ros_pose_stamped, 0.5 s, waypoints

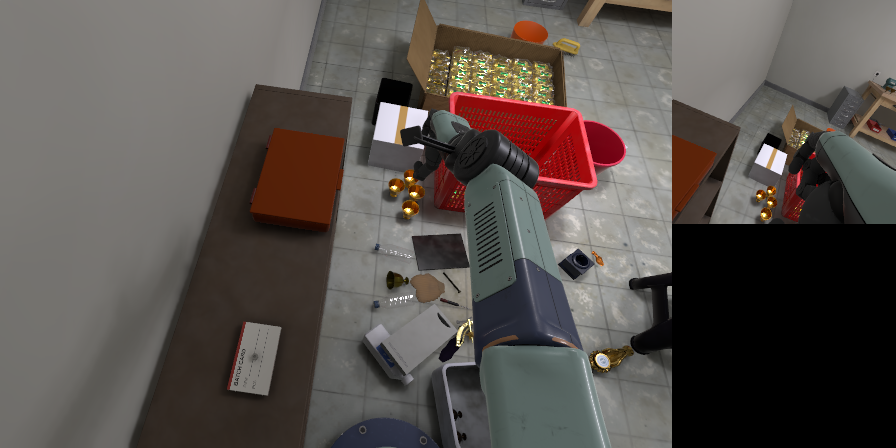R 596 164 260, 22 26 -94, 98 -9 20, 30, tips 16 16 107, 16 78 107, 6 44 74, -10 40 66, -22 39 60. Camera 121 285 807, 49 1 -87, 13 -99 6
pose: {position: {x: 0.5964, y: 0.1639, z: 0.2599}, orientation: {x: -0.718, y: -0.675, z: -0.169, w: 0.019}}
gripper: {position: 0.0302}
thumb: {thumb_x: 0.0158, thumb_y: 0.0156, thumb_z: 0.1072}
index: {index_x: 0.0160, index_y: 0.0781, index_z: 0.1073}
middle: {middle_x: 0.0064, middle_y: 0.0436, middle_z: 0.0744}
ring: {ring_x: -0.0099, ring_y: 0.0402, ring_z: 0.0662}
little: {little_x: -0.0218, little_y: 0.0393, little_z: 0.0598}

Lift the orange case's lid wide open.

pose: {position: {x: 0.6488, y: 0.2074, z: 0.1637}, orientation: {x: -0.477, y: -0.843, z: -0.247, w: -0.010}}
gripper: {position: 0.0301}
thumb: {thumb_x: 0.0158, thumb_y: 0.0150, thumb_z: 0.1069}
index: {index_x: 0.0159, index_y: 0.0780, index_z: 0.1072}
middle: {middle_x: 0.0065, middle_y: 0.0436, middle_z: 0.0742}
ring: {ring_x: -0.0100, ring_y: 0.0405, ring_z: 0.0661}
little: {little_x: -0.0214, little_y: 0.0387, little_z: 0.0599}
